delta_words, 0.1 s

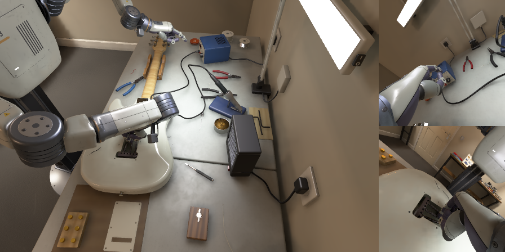R -213 652 436, -18 98 2, -98 -18 7, 0, tips 21 44 80, 17 50 125, 6 43 74, -10 40 66, -22 39 60. L -81 577 939, 37 93 9, -90 38 -22, 0, tips 33 -78 94, 29 -110 121, 5 -40 64, -10 -37 59, -22 -37 54. Base. Camera 716, 0 79 61, 100 0 0

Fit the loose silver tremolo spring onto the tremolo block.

R right 1 down 17 near 1 tipnear 1t500500500i499501500m500500500r500500500l500500501 L right 2 down 1 near 1 tipaway 0t500500500i500500500m500500500r500500500l500500500 B500500500
